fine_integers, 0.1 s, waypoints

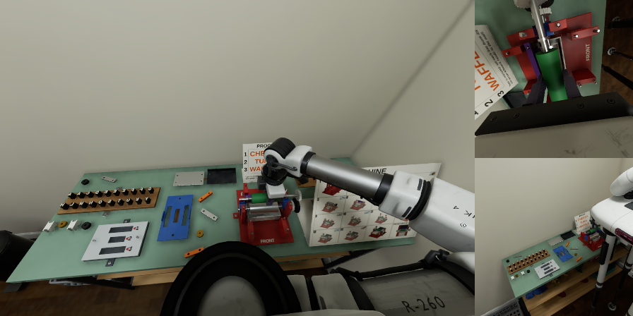R 524 -139 146, 1 -1 -100, -100 0 -1, 34. Base. Camera 250 -6 656, 68 -5 -73, -8 -100 0
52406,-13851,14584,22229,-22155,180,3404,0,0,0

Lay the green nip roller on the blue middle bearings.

52385,-13763,11763,22136,-22250,94,2465,-18,3,0
